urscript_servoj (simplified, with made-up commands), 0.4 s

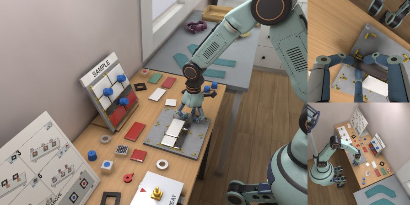R joints 11 20 118 0 33 -101, 385 -92 14, -3 -4 -100, -1 100 -4, 27, tips 0 -21 131, 19 10 132, -19 10 132. Torso joints 172. Base. Camera 213 735 732, 31 -73 -61, -92 -39 -1
servoj([0.1967, 0.3516, 2.0515, -0.0082, 0.5708, -1.7625])
rq_move(207)
set_thumb([0.000, -0.021, 0.131])
set_index([0.019, 0.010, 0.132])
set_middle([-0.019, 0.010, 0.132])
set_torso([0.172])
set_base([0.000, 0.000, 0.0000])

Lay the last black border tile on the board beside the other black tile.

servoj([0.1970, 0.3518, 2.0517, -0.0066, 0.5713, -1.7639])
rq_move(194)
set_thumb([0.000, -0.026, 0.131])
set_index([0.023, 0.012, 0.132])
set_middle([-0.023, 0.012, 0.132])
